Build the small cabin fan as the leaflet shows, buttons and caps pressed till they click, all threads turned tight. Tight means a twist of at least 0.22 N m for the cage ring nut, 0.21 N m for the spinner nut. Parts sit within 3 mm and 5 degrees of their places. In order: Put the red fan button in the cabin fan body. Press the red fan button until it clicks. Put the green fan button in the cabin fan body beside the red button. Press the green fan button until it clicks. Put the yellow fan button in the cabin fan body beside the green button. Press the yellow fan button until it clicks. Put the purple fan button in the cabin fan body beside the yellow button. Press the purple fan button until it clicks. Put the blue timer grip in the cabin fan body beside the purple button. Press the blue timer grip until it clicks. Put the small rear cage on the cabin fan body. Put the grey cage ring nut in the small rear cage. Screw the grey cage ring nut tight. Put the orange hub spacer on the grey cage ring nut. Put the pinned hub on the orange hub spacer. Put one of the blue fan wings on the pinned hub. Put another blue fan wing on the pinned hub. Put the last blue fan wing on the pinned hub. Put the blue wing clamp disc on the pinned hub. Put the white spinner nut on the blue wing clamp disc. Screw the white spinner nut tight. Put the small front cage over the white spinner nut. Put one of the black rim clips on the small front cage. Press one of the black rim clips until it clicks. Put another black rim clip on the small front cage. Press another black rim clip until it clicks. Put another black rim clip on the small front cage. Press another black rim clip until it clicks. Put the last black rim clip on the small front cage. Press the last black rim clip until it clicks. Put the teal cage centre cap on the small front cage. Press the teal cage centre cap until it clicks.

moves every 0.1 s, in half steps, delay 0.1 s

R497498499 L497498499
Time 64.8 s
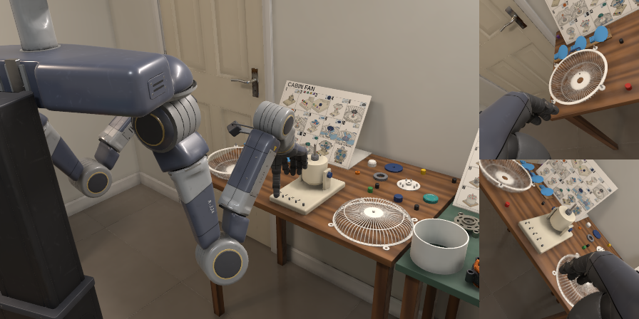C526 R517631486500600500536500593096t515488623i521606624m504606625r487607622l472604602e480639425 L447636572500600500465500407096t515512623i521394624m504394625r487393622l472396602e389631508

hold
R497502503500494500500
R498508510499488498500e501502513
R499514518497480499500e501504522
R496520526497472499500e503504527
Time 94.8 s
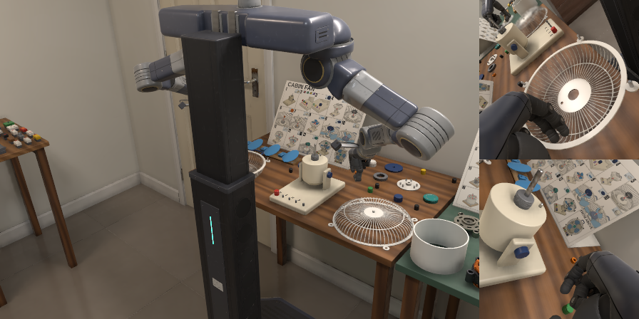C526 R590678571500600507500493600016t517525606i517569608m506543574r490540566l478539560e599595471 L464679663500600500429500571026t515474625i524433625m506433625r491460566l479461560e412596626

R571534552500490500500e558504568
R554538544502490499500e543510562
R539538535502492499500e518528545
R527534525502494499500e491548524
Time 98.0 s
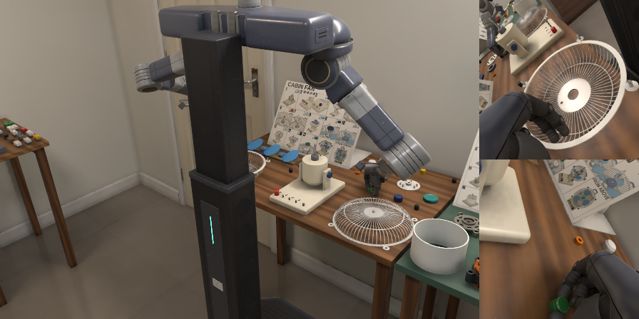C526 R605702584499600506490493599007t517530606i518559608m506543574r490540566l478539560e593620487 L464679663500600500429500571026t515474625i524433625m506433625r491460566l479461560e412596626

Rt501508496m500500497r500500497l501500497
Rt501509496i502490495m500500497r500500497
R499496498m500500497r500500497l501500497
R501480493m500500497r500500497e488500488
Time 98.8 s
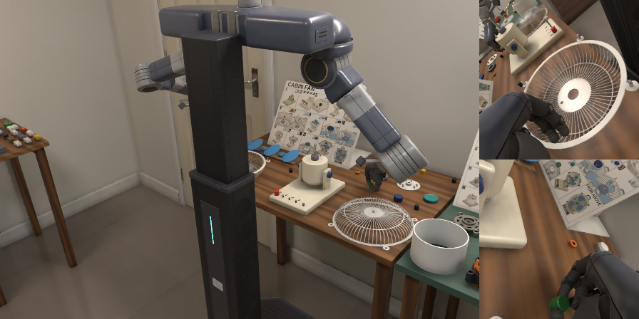C526 R603694578500600506491494599004t517532606i519560608m506543566r490540559l479539554e586617477 L464679664500600500429500571026t515474625i524433625m506433625r491460566l479461560e412596626

R423472425500506500500
R406482434500506500500
R394490448500506500500m500501499r499501499l500501499
R389494466499506503500
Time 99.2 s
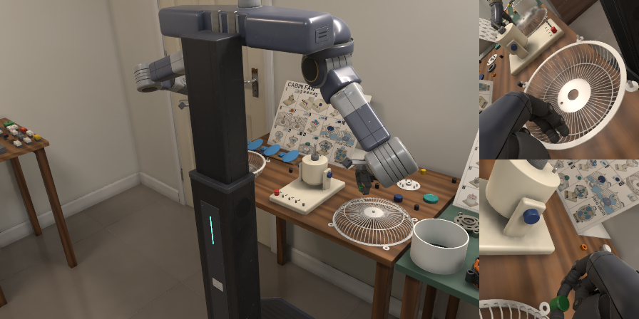C526 R585689563500600507496493600004t517532606i519560608m506544564r490541558l479540552e569611462 L464678663500600500429500571026t515474625i524433625m506433625r491460566l479461560e412596626

R385496481499506503500
R383496497500506500500r500501499l500501499
R384496510500506500500
R388496523499504503500e384506520
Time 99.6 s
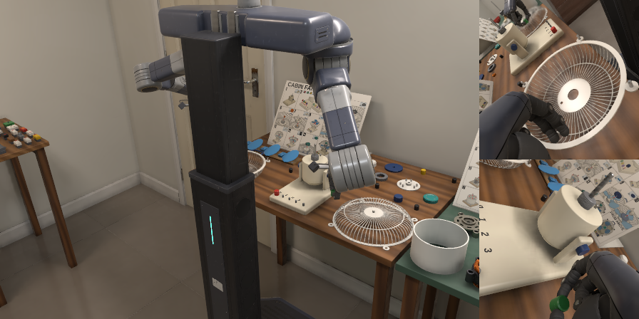C526 R560687559501600507501493600005t517532606i519560608m506544563r490542556l478541551e542611460 L464678663500600500429500571026t515474625i524433625m506433625r491460566l479461560e412596626

R392494532499504503500e391504530
R402494536500504500500
R416496537500504500500
R430498535501504502500
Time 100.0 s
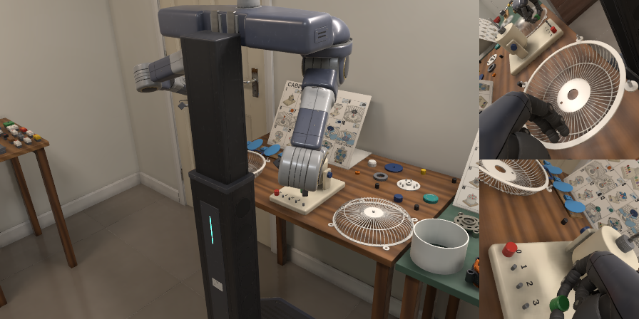C526 R537686566501600507505493600005t517532606i519560608m506544563r490542556l478542551e517611468 L464679663500600500429500571026t515474625i524433625m506433625r491460566l479461560e412596626

R446502530
R464510522
R478516514501500502500
R490510507
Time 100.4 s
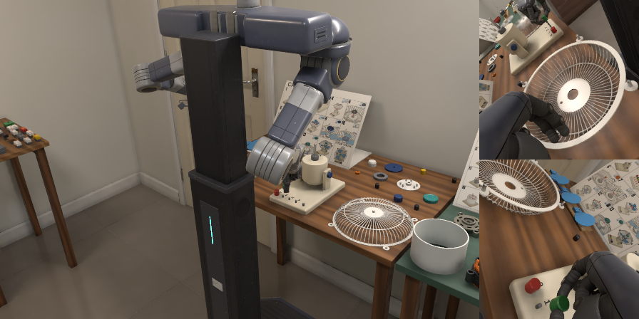C526 R526688573501600507507493600005t517532606i519560608m506544563r490542556l478542551e508610474 L464679663500600500429500571026t515474625i524433625m506433625r491460566l479461560e412596626

hold
R502500499
hold
hold
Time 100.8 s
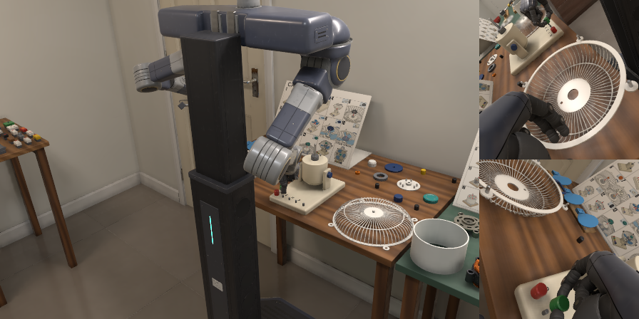C526 R526688574500600507507493600005t517532606i519560608m506544563r490542556l478542551e508611474 L464679663500600500429500571026t515474625i524433625m506433625r491460566l479461560e412596626

hold
R503500497
R503502497
hold
R502500499
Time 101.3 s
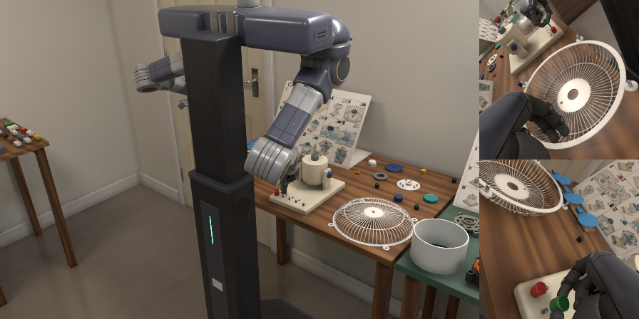C526 R526689573500600507507493600005t517532606i519560608m506544563r490542556l478542551e509611474 L464679663500600500429500571026t515474625i524433625m506433625r491460566l479461560e412596626

hold
hold
R496512495
R492522492
R498520495
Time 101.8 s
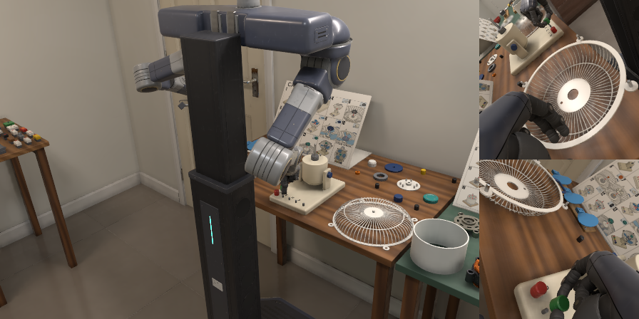C526 R525690573500600507507493600005t517532606i519560608m506544563r490542556l478542551e509611474 L464679663500600500429500571026t515474625i524433625m506433625r491460566l479461560e412596626

R504512500500502500500
R506510504
R507510506
R503510501
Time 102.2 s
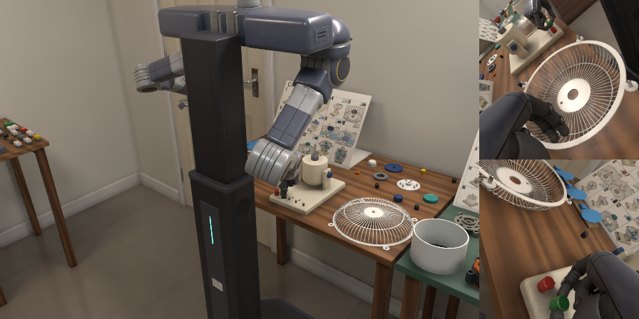C526 R526694574500600507508493599005t517532606i519560608m506544563r490542556l478542551e509613475 L464679663500600500429500571026t515474625i524433625m506433625r491460566l479461560e412596626

R499508498
R499506498
hold
hold
